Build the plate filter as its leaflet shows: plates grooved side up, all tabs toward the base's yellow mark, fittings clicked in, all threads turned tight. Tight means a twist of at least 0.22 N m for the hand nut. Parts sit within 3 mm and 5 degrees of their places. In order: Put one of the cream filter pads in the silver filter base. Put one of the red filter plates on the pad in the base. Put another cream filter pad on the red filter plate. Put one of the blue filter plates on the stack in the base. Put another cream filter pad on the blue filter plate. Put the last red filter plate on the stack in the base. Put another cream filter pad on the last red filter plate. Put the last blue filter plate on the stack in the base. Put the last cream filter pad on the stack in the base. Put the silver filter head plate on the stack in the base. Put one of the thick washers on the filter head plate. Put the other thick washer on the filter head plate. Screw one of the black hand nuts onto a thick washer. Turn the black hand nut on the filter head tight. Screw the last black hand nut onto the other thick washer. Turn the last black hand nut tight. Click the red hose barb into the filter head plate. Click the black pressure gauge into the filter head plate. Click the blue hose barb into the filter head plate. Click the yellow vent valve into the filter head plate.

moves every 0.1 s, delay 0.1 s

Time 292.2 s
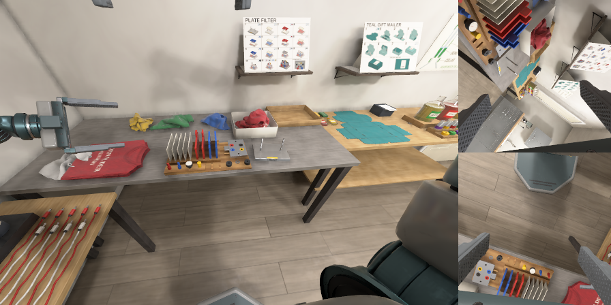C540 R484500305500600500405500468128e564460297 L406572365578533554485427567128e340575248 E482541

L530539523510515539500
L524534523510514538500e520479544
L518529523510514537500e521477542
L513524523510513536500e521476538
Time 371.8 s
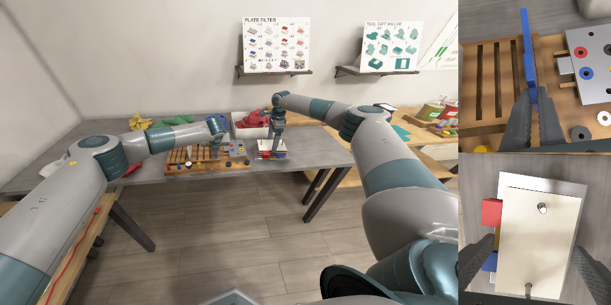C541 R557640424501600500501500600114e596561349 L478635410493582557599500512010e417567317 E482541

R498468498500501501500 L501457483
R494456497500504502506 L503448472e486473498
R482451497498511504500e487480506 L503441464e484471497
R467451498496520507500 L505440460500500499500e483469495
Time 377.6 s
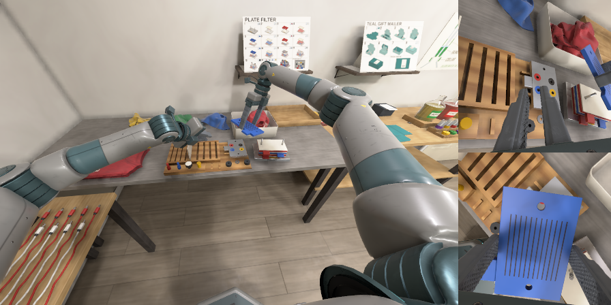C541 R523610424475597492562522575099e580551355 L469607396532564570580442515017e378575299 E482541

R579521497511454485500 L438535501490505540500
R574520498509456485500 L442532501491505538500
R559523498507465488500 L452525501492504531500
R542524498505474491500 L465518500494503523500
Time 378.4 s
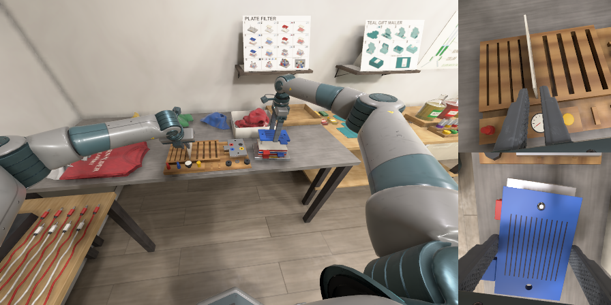C541 R556623424500600500502500600099e598552349 L442622397494582557599499512017e382558303 E482541

hold
hold
hold
hold
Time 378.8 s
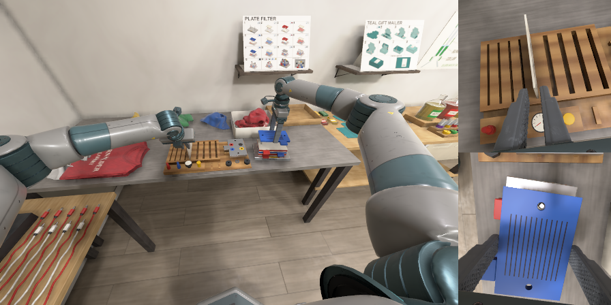C541 R557624424500600500502500600099e598553349 L443622397493582557599500512017e382558304 E482541

hold
hold
R499497499
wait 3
R500500499 L499505504
R500502499 L498512508
R501505499 L497521514
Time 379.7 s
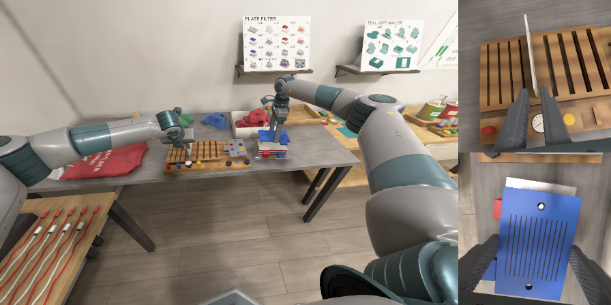C541 R557624424500600500502500600099e598553349 L442622398493582557599500512017e382558304 E482541

R501509500500500499500 L497525517
R500515499 L497525517
R500521499 L498521515
R500525498 L498515510
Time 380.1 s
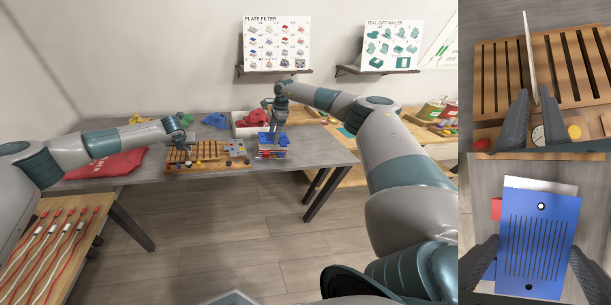C541 R557628424501600500502500600099e597555349 L442630403493582557599500512017e385563305 E482541

R500524498 L498510506500500500496
R499518498
R499511498
R499505498
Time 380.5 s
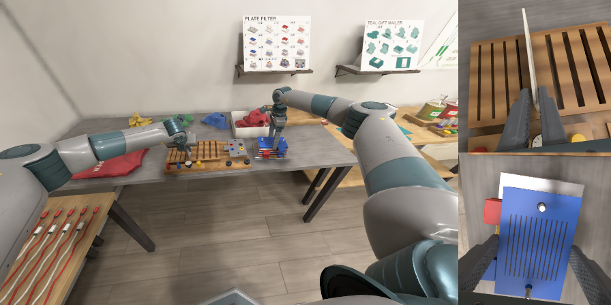C541 R557636424501600500502500600099e597558349 L441634406493582557599500512013e387566306 E482541

hold
hold
L500499499501500500487
hold
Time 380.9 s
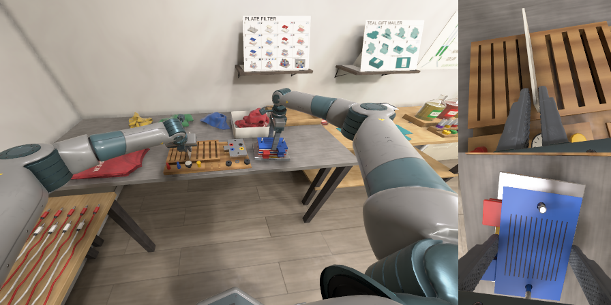C541 R557637424501600501502499600099e597559349 L441634406493582557599500512013e387566306 E482541

R500499499499500500500
hold
hold
hold
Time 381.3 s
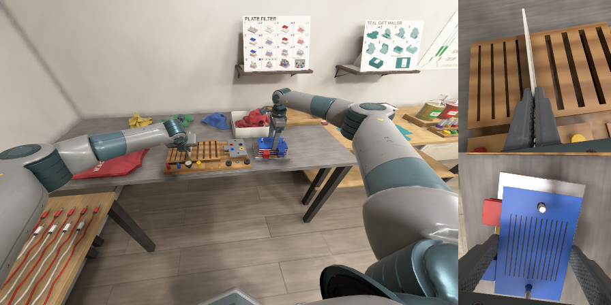C541 R557637425501600500502500600099e597559349 L441634406493582557599500512003e388566306 E482541

R499499498500500500515 L499495499
R499498498 L499490498
R499492498 L500480496
R499483498 L501470492
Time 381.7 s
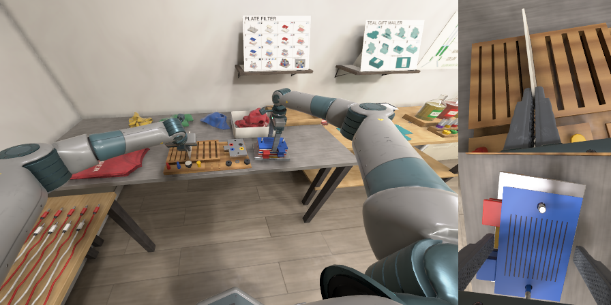C541 R557637424501600500502500600114e597559349 L441633406493582557599500512003e387565306 E482541

R497470498500502501500 L502458483
R492458498499505502506 L502450473
R479453498497513504500 L503442464
R464453499496522507500 L505441460499499499500
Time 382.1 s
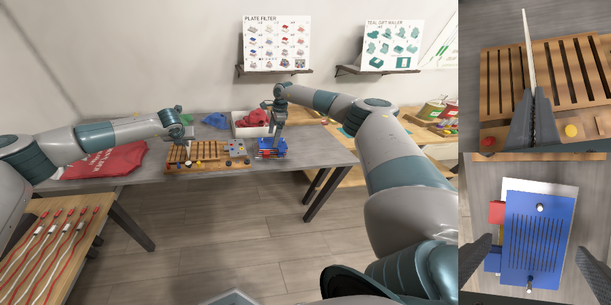C541 R556628424500600499505501600120e597556349 L442619401493581558599500512003e384558305 E482541

R449457499494531510500 L513446465500499494500
R440460500493537512500 L524456475502498488500
R435461500491540513500e464487513 L540470492504497478500
R433462500489541513500 L555483507507496469500e502528503
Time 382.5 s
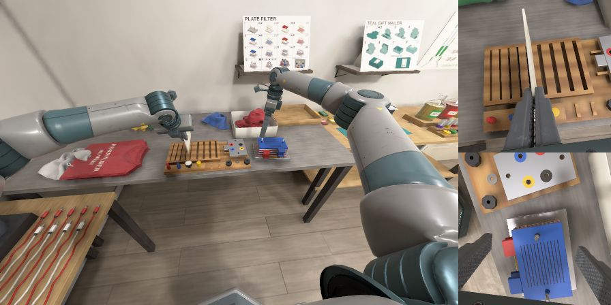C540 R540614425488599495538510592120e590551352 L447603391498581559599492513003e379549302 E482541

R432461500487541513500 L565492518508495463500e508545506
R433462499485540513500 L569496522510494460500
R434461499484539512500 L570495525511494459500
R438463499484537511500 L569494524511494458500
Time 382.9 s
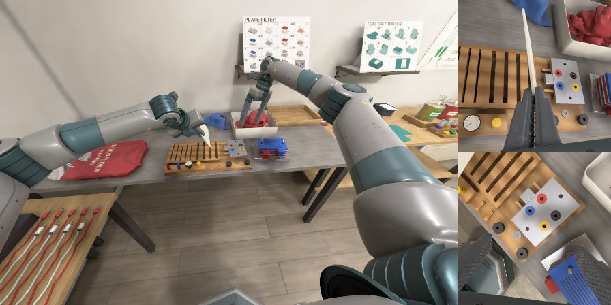C541 R518603425470595490572529563120e579548355 L468601396525571566587454517003e381560303 E482541

R450470499487530509500 L567493524511494459500
R464478499491522507500 L563494522510494461500
R479487499 L551495518509495469500
R490493499498506502500 L537496512507497477500
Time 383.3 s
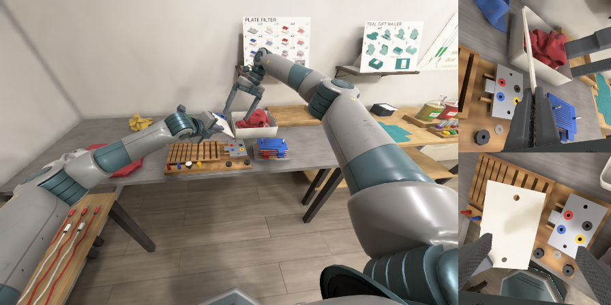C541 R503594425458590488584544532120e570546357 L490600405547547575557420515003e390581305 E482541

L520496506505498486500
hold
L502498500
hold
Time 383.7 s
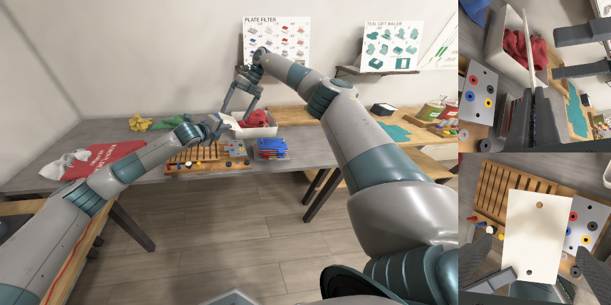C541 R501593425456589489585545529120e569545357 L496599407551535578544411512003e396594304 E482541

L500499499
hold
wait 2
R500499497
hold
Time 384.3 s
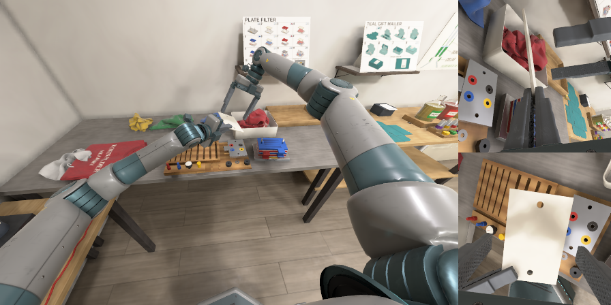C541 R501593425456589489585545529120e569545357 L497599408551535578543411512003e397595304 E482541

hold
hold
hold
R496505497
R493512496
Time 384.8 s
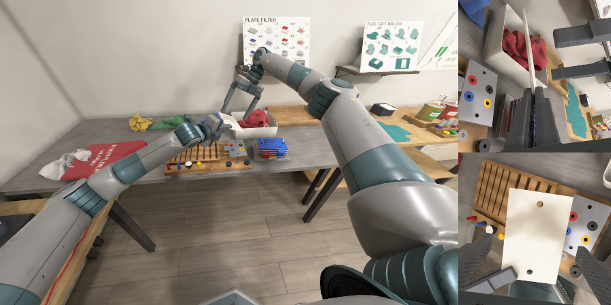C541 R501594425456589489585545529120e570546357 L497599408551535578543411512003e397594304 E482541

R489520495500499500500
R488524494
R489521495
R492514496500500500490
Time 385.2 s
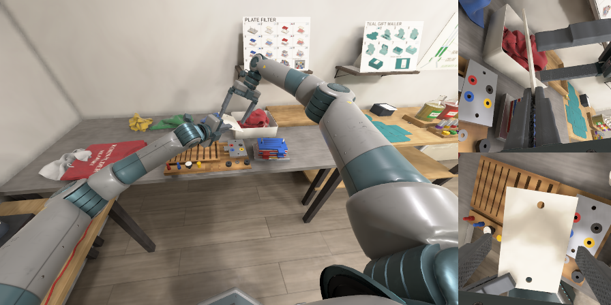C541 R498600424457589488584545529120e569549357 L497599408551535578543411512003e397594304 E482541

hold
hold
hold
R500499498500500500460
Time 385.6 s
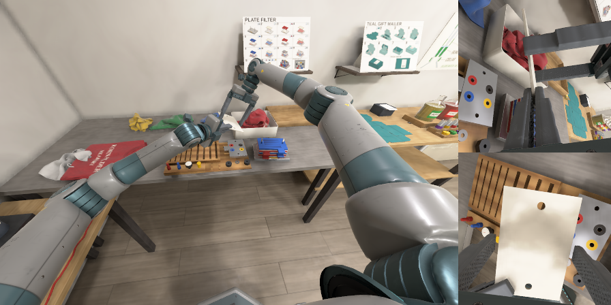C541 R497603423456589488584545529110e569551357 L497599408551535578543411512003e397594304 E482541

R500499498500500500460
R500499498500500500490
R500498498500500500490
R499498498500500500490 L499498498500500500531
hold
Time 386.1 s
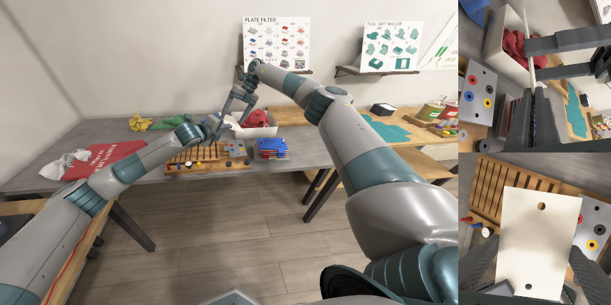C541 R497603423456589488584545529099e569551357 L497599408551535578543411512003e397594304 E482541

hold
hold
hold
L497497495
L493495489
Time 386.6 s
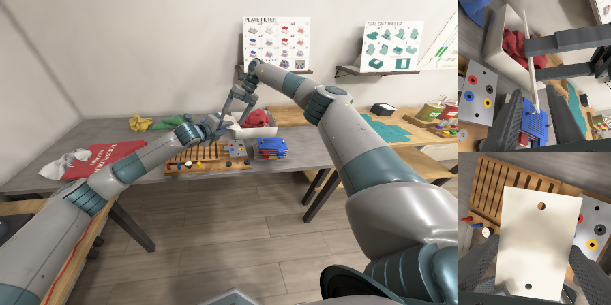C541 R497603423456589488584545529099e569551357 L497599408551535578543411512034e397594304 E482541

L486490479
R501499497501499500500 L480486471
R508501497502495498500 L471481471
R520505497505489497500 L463477478
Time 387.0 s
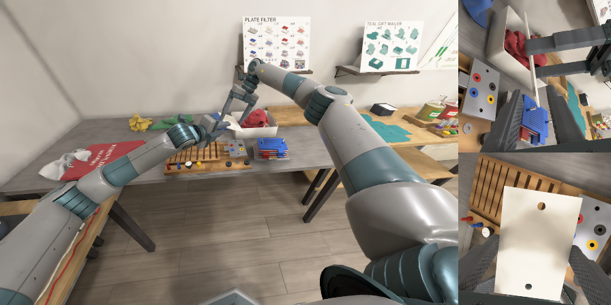C541 R497603423456589488584545530099e569551357 L492596401551535578543411512034e392594301 E482541

R539510498510478494500 L453473493
R557516498514468491500 L446470507
R571519498517461489500 L440468517
R578521498518457487500 L437466521
